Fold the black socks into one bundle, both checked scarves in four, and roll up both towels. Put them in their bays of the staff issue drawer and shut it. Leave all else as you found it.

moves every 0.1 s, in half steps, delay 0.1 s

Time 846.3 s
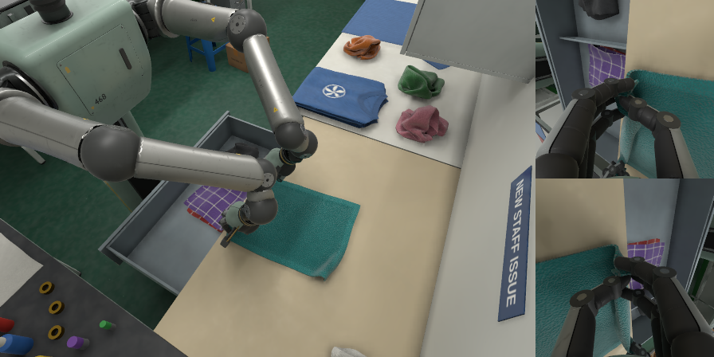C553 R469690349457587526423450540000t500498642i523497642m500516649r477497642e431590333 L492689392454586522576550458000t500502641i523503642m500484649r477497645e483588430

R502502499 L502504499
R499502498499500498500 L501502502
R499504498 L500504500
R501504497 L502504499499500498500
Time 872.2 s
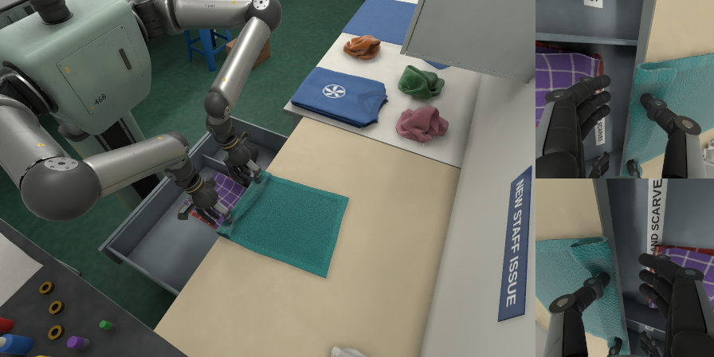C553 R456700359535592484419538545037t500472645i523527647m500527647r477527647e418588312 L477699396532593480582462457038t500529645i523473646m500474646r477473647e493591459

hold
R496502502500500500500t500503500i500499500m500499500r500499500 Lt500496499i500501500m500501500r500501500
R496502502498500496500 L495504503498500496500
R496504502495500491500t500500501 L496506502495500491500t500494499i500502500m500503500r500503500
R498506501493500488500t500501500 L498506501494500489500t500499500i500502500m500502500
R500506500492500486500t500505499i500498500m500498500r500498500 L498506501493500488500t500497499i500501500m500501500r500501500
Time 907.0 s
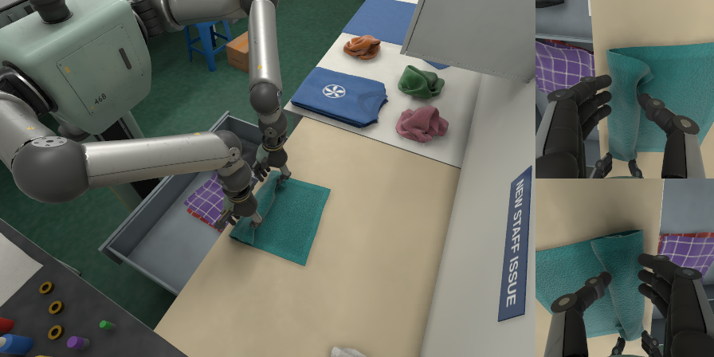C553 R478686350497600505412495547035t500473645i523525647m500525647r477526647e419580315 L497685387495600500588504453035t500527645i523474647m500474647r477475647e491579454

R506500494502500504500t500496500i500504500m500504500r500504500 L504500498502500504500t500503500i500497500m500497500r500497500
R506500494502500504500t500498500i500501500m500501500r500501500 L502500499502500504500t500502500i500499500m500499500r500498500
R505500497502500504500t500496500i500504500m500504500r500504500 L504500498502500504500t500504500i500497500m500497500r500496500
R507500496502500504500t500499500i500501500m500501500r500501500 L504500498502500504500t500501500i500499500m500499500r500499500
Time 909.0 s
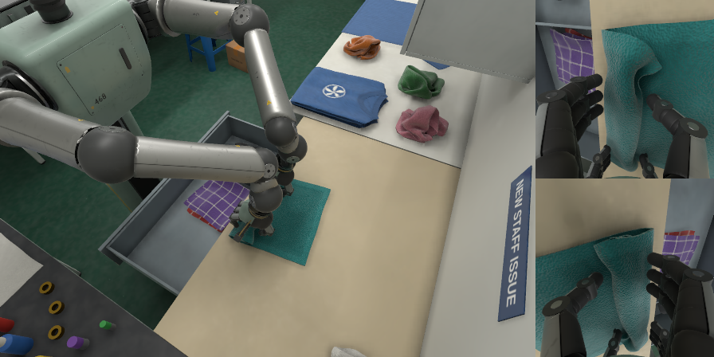C553 R482692349476596517415471544058t500462645i523537647m500537647r477537647e430589331 L496692380473596512584529455058t500538645i523463647m500463647r477463647e484587433

R496500500501500502500t500499500r500501500 Lt500501500e490490485
R497502499502500504500 L498502501502500504500e489498479
R496504502503500505500 L496504502503500505500
R493502504 L495502503502500504500
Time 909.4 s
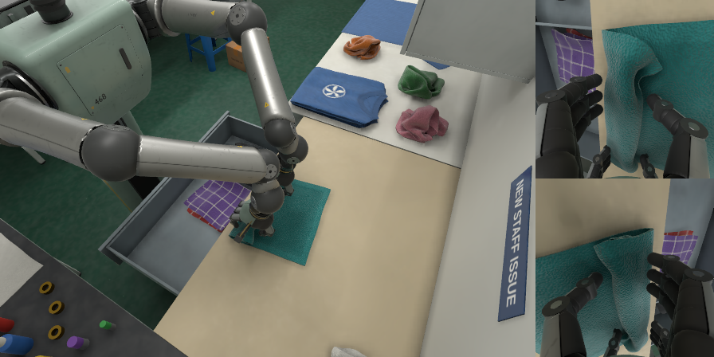C553 R482692349474595518416469544058t500461645i523537647m500537647r477537647e431590333 L496692381471595513584531455059t500539645i523463647m500463647r477463647e483585431

R489500506 L492500506
R486498508 L490498507e505512504
R485498506 L489498506e505514504
R487498505 L491500505e503508501
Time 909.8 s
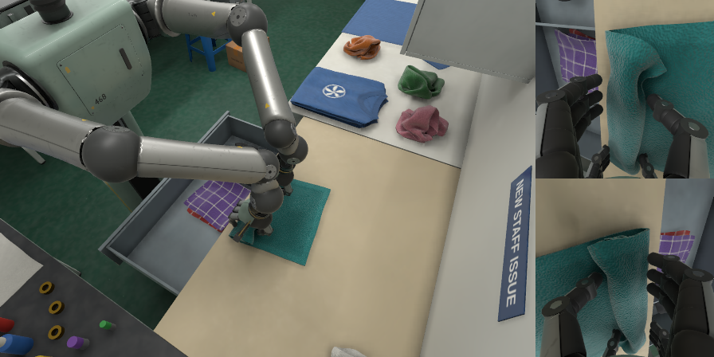C553 R480693350473595518416468544058t500461645i523537647m500537647r477538647e431591333 L495692381471595513583532455059t500539645i523463647m500463647r477463647e483585431

R488498507 L491498505e500506500
R488498507 L491498505
R487498505 L489498506
R488498507 L489496506
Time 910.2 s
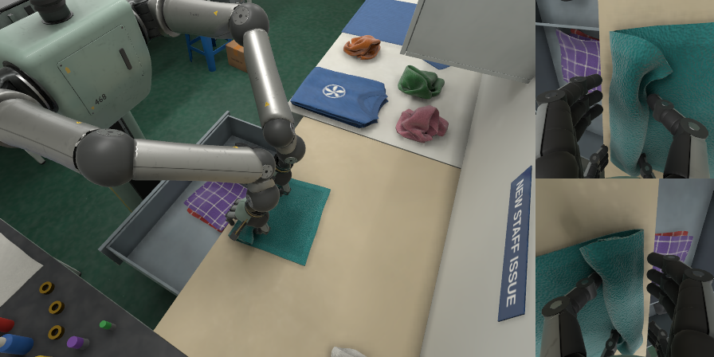C553 R478693351473594518416467544058t500461645i523537647m500537647r477538647e430590330 L493693382470595513583532455059t500539645i523463647m500463647r477463647e484586433

R486498508 L491498505
R488498507 L491498505
R487498505 L491498505
R488498507 L491498505
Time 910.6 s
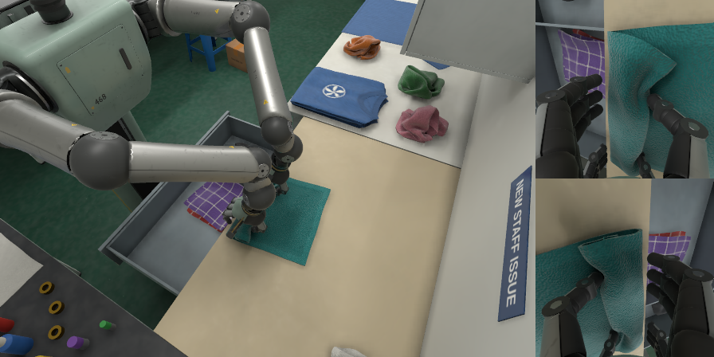C553 R476693353473594518416467544058t500461645i523537647m500537647r477538647e428590328 L492692383471595513583532455059t500539645i523463647m500463647r477463647e485586434

R488498507 L489500506
R488498507 L489500506
R488498507 L491498505
hold
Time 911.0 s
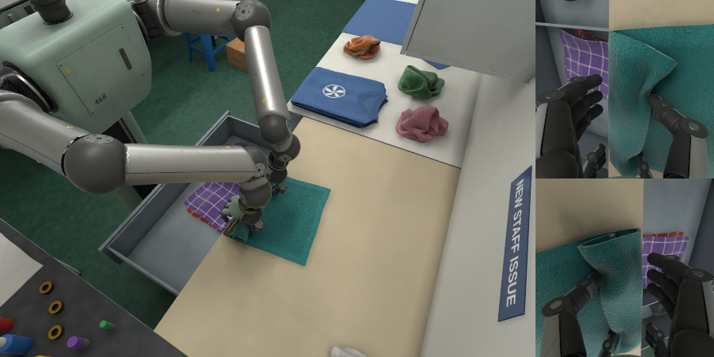C553 R474693354473594518416467544058t500461645i523537647m500537647r477538647e427589326 L490692384470595513583532455059t500539645i523463647m500463647r477463647e486586436

hold
hold
R499496498496500493500t500499500i500501500m500501500 L501496502497500495500t500501500i500499500m500499500r500499500
R503490496493500488500r500501500 L502490499494500489500m500498500
R504486498492500486500 L504488498492500486500
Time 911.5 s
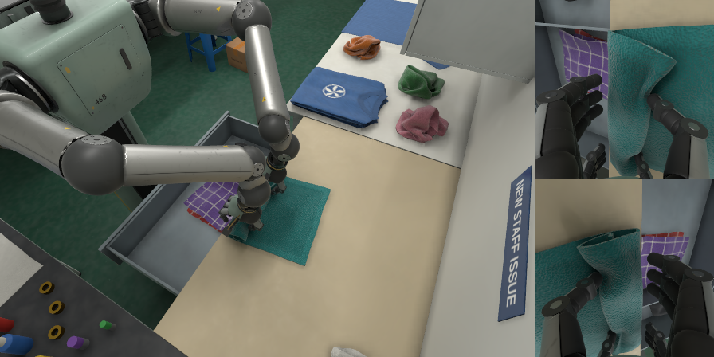C553 R474693354474595517416469544059t500461645i523537647m500537647r477538647e426589324 L490692384472595512584531455059t500539645i523463647m500463647r477463647e486585437

R504488498492500484500t500500499r500499500 L504488498492500486500t500499500i500500499m500500499r500500499
R502490499492502484500t500501500r500499500 L504490503492500484500m500501500
R502492504491500482500i500499500m500499500 L500492504491500482500i500501500m500502500r500501500
R498492505490500481500t500503500i500498500m500498500r500498500 L499494507491500482500t500497500i500501500r500501500
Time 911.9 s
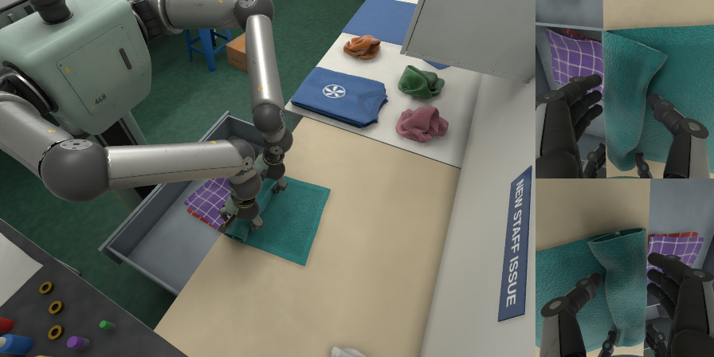C553 R475691353485598511413482546059t500461645i523538647m500538647r477538647e423585319 L491690383482598507586519453060t500539645i523463646m500462647r477463646e488582443

R498492505490500481500t500501500m500499500e488486486 L499492507490500481500t500494499i500503500m500503499r500503500
R498492505490500481500t500502500m500499500e490486490 L499490507490500481500t500499500i500501500m500501500r500501500
R497492504490502481500t500506499i500497499m500497499r500497499e490490490 L499492507490500481500t500496500i500502500m500503500r500502500
R498492505490502481500t500501500i500499500m500499500r500499500 L498494508489500479500t500501500i500501500m500501500r500501500
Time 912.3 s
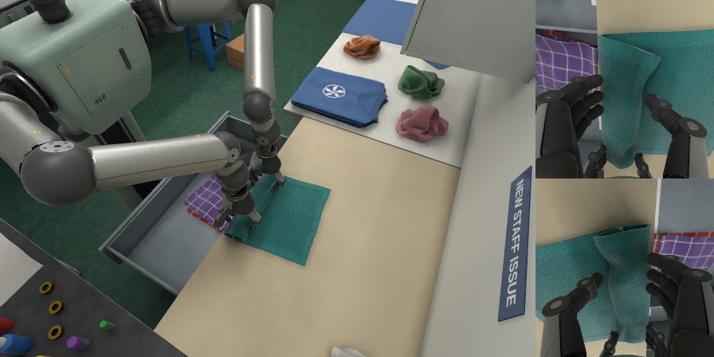C553 R475689354499600504412498547057t500462645i523536647m500537647r477536647e420582315 L492689384496600499588503453054t500536645i523464646m500464646r477464646e490579450

R498492505490500481500m500499500 L498494505489500479500
R498492505489500479500 L499494507489498479500
R497494504490500481500t500499500i500499500m500499500r500499500 L498496508490500481500t500500501
R497500504492500486500r500499500 L498500505492500484500t500499500
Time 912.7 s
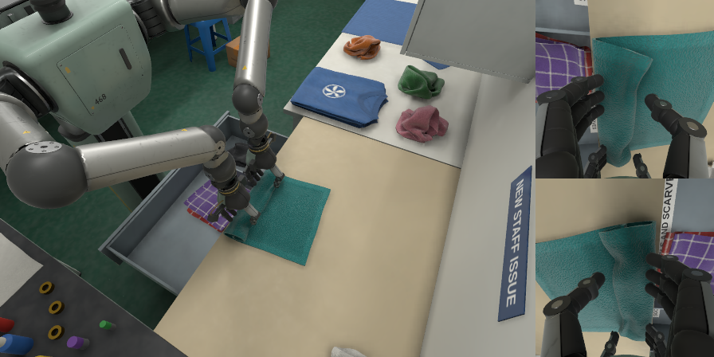C553 R475688355514599495413515547054t500464645i523535647m500535646r477535647e418580313 L492688386512599491587485454053t500536645i523465646m500465646r477465646e490577455

R496506502494500489500t500501500m500499500 L498506501494500489500t500499500i500501500r500501500
R496508502495500491500 L497508499496500493500
R496508502496500493500i500499500m500499500r500499500 L496510502496500493500m500501500
R496508502496500493500 L496510502496500493500i500501500
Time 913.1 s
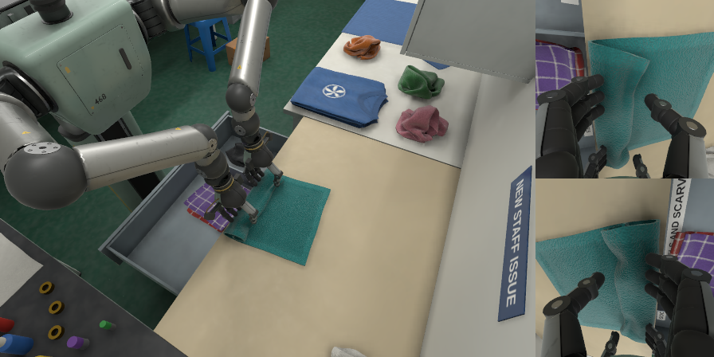C553 R475689355523597491415525546053t500464645i523535647m500535646r477535647e417581313 L493689386521597486586475455053t500536645i523465646m500465646r477465646e491578457

R496508502496500493500 L496508502496500493500
R502504499 L500504500
R505500497 L505500497
R506498494 L507498496
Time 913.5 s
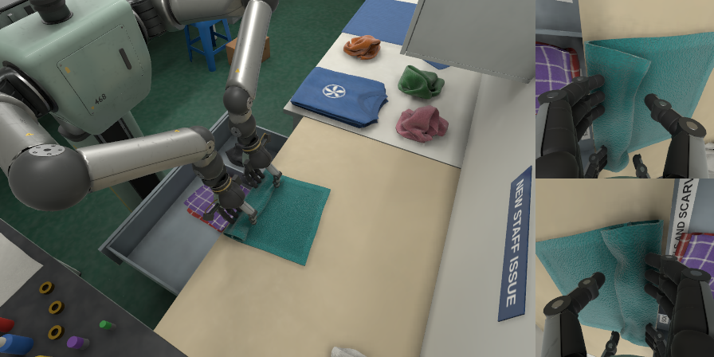C553 R475691355527596488416529546052t500464645i523534647m500534646r477534647e418582313 L493691386525595484585470456052t500536645i523466646m500466646r477465646e491579457

R508498494 L507498496
R509498495 L507498496
R507498496 L506496494e498496492
R507498496 L506498494
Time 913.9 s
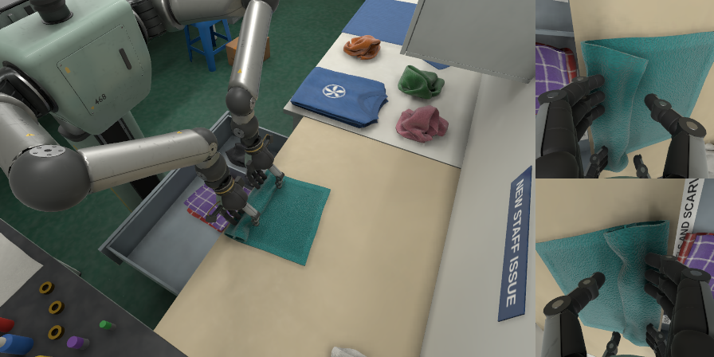C553 R478691354527596489416529546052t500464645i523534647m500534646r477534647e418582313 L494691385525595484585470456052t500536645i523466646m500466646r477465646e491579456

R506498494 L507498496
R506498494 L508498498
R507498496 L507498496r500501500
R507498496 L507498496
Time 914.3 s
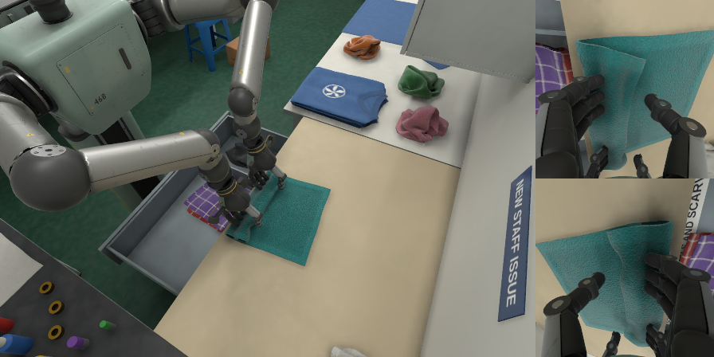C553 R479691353527596489416529546052t500464645i523534647m500534646r477534647e418582313 L496690384525595484584470455052t500536645i523466646m500466646r477466646e491578456

R507498496 L507498496
R507498496 L507498496
R509498495 L507498496
R508498494 L507498496
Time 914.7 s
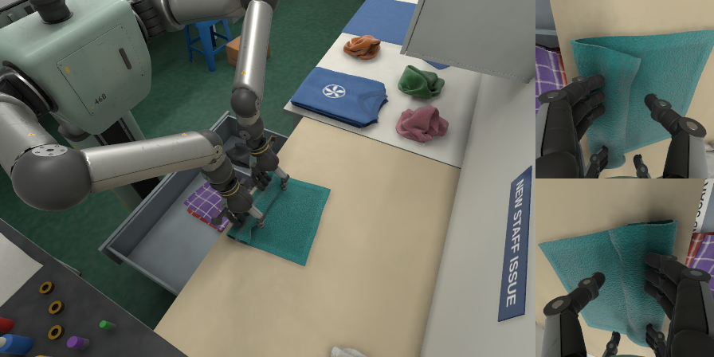C553 R481691352527596489416529546052t500464645i523534647m500534646r477534647e418582314 L498690383525595484585470456052t500536645i523466646m500466646r477466646e491579455

R506498494 L506498494
R507498496 L506498494
R507498496 L505496497
L502498499
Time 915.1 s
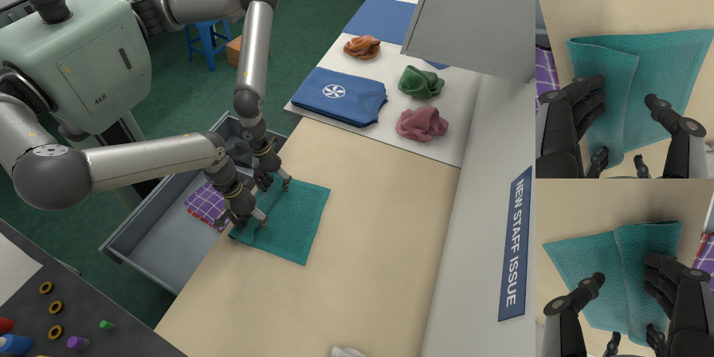C553 R484691350527596489416529546052t500464645i523534647m500534646r477534647e418582314 L500690382525595484584470456052t500536645i523466646m500466646r477466646e491579455

R500500500 L500498500
hold
hold
hold
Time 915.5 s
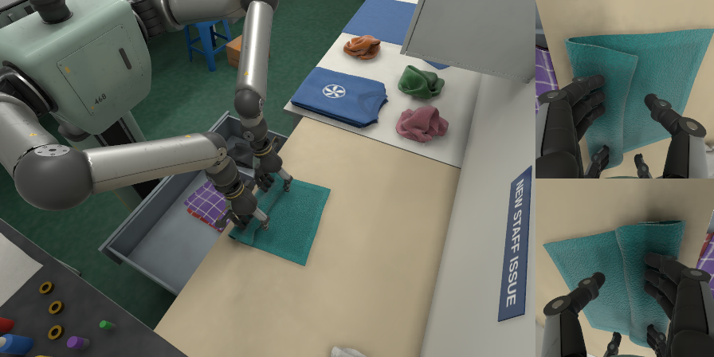C553 R484691350527596489416529546052t500464645i523534647m500534646r477534647e419583314 L501690382525595484584470456052t500536645i523466646m500466646r477466646e491579455

hold
L500498500
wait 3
R502498499 L502498499
R505498497 L505498497
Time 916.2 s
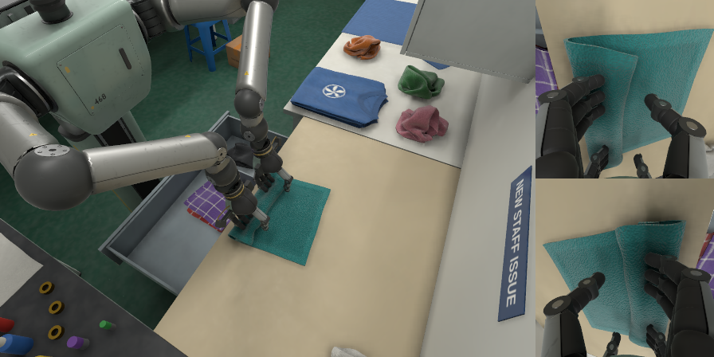C553 R484691350527596489416529546052t500464645i523534647m500534646r477534647e419583314 L501690382525595484584470456052t500536645i523466646m500466646r477466646e491579455

R505498497 L505500497
R504498495 L505500497
R507498496 L505498497
R509500495 L507498496
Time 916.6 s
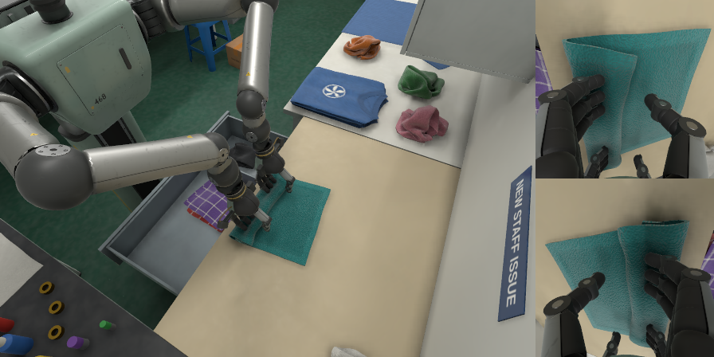C553 R486690349527596489416529546052t500464645i523534647m500534646r477534647e419583314 L503690381525595484584470456052t500536645i523466646m500466646r477466646e491579454

R512500496 L509498495
R512500496 L510500497
R512498496 L510500497
R510498497 L510500497
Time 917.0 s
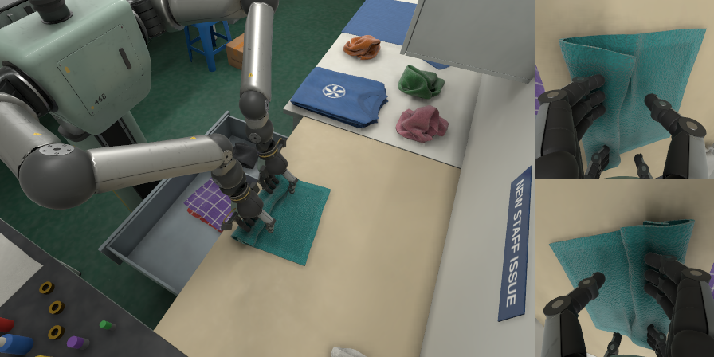C553 R489691348527596489416529546052t500464645i523534647m500534646r477534647e419583315 L505690380525595484584470456052t500536645i523466646m500466646r477466646e491580454

R511498494 L510498497
R511500494 L508498498
R511500494e507500510 L508498498
R511500494 L510500497
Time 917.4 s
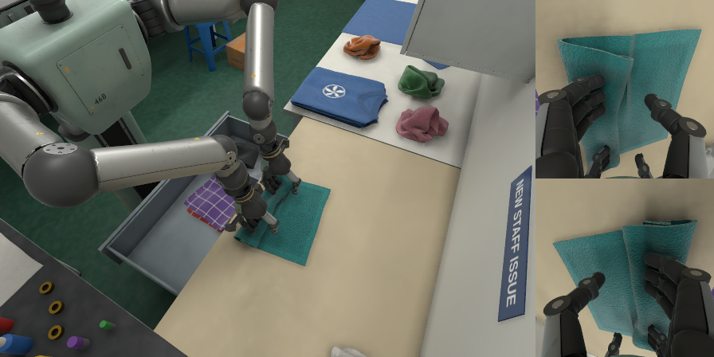C553 R491691347527596489416529546052t500464645i523534647m500534646r477534647e420584316 L507690379525595484584470456052t500536645i523466646m500466646r477466646e491580454

R512498496 L510500497
R510500497 L510500497
R512498496 L510498497
R511498494m500499501 L510498497
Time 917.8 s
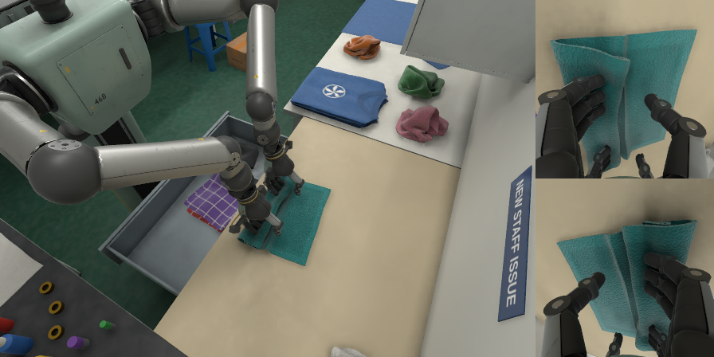C553 R494691346527596489416529546052t500464645i523534647m500534646r477534647e421583317 L510690378525595484585470456052t500536645i523466646m500466646r477466646e491580453

R511500494 L510498497
R509500495 L510498497
R510500497 L510498497e503516501
R512500496 L507498496e504520503
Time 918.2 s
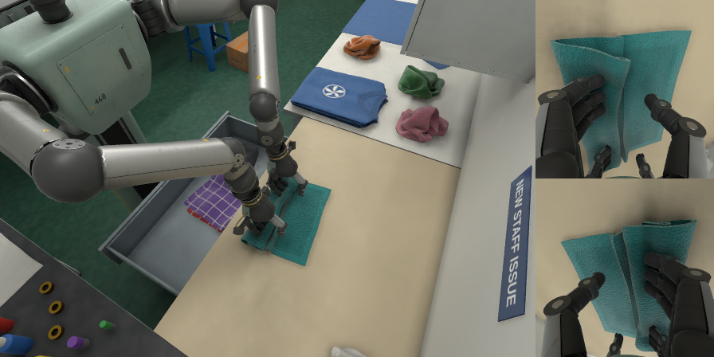C553 R497691345527596489416529545051t500464645i523534647m500534647r477534647e422584318 L512690377525595484584470455052t500536645i523466646m500466646r477466646e491581452

R512500496 L510500497
R509498495m500500499 L510498497
R504498498
L500498500i500501501
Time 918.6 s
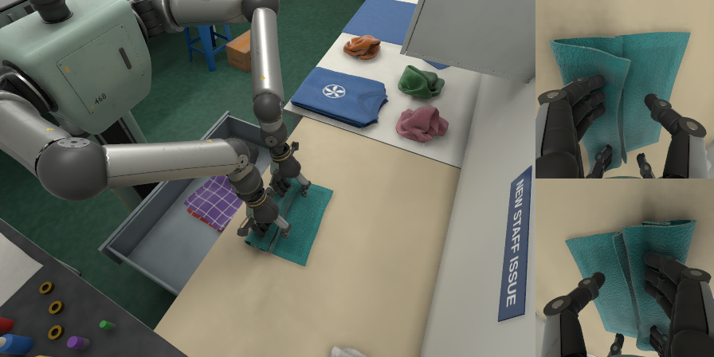C553 R499691344528595489416530545051t500464645i523534647m500533647r477534647e423585319 L514690377525595484585470456052t500536645i523466646m500466646r477466646e491583453

hold
hold
R497494499500502500500 L498494501
R497488499 L498488501
R498484501 L496484502
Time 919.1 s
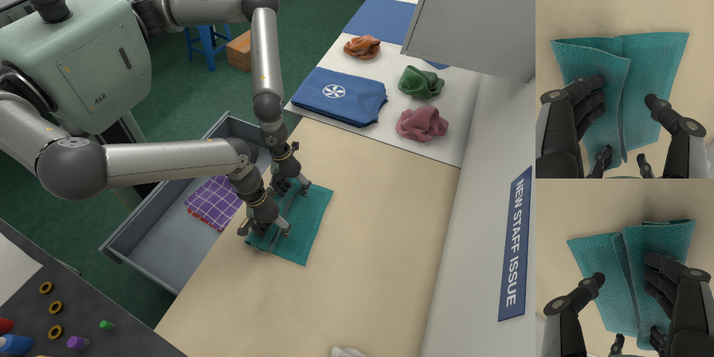C553 R499690344527596489416529546051t500464645i523534647m500534646r477534647e423584319 L514690377525595484584470456052t500536645i523466647m500466646r477466646e491583453

R496484502 L496484500i500500499
R496484502 L496484500
R496486502t500502500i500498500m500499500r500498500 L494484501t500498500i500501499m500501500r500501500
R488492504501500502500t500503500r500499500 L487490505501500502500t500497500i500502500
